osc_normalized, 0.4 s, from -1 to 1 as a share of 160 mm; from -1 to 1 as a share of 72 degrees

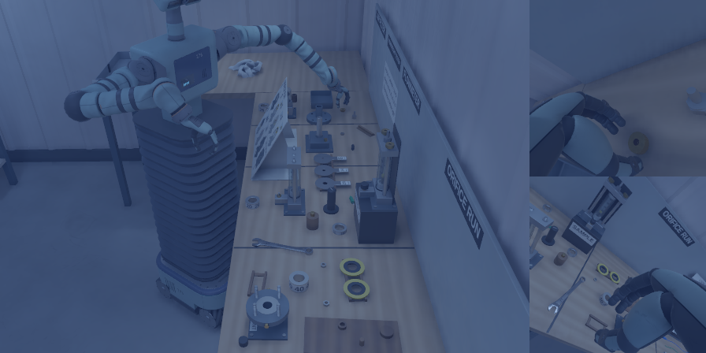R 471 -348 382, -1 0 -100, 94 34 0, 31, tips 13 18 104, 20 61 105, 5 61 106. L 303 738 41, 0 -1 -100, -16 -99 1, 40, tips 13 -13 104, 20 -66 105, 5 -65 105. Base. Camera 1435 -1218 1148, -53 63 -56, 78 62 -4

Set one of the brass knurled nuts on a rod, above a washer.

[0.000, 0.000, 0.000, 0.000, 0.000, 0.000, 0.23, 0.000, 0.000, 0.000, 0.000, 0.000, 0.000, 0.000, 0.000, 0.000, 0.010, 0.022, -0.028, 0.000, 0.000, 0.000, 0.02, 0.000, 0.000, 0.000, 0.000, 0.000, 0.000, 0.000, 0.000, 0.000, 0.000, 0.000, 0.000]
